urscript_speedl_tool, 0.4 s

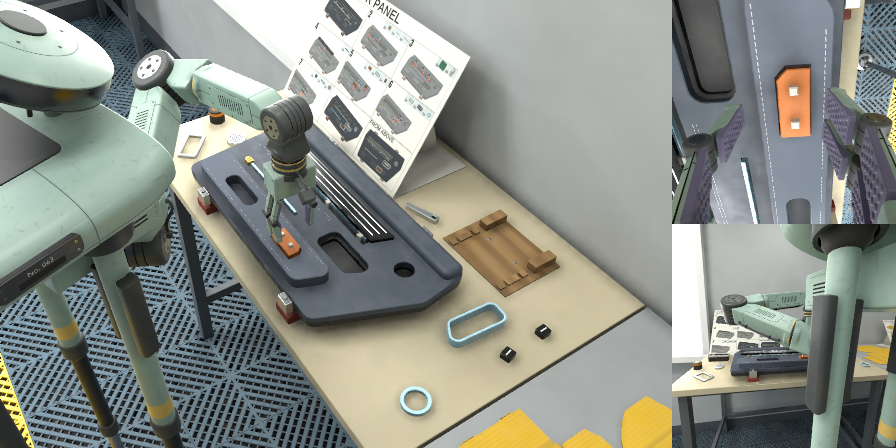R -83 943 989, 0 100 0, -88 0 -48, 63. Base. Camera 1903, 0 69 72, 100 0 0

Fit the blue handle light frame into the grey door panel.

speedl(in_tool([0.182, -0.150, -0.001, -0.01, 0.00, 0.98]), a=5)
rq_move(114)
set_base([0.000, 0.000, 0.000])
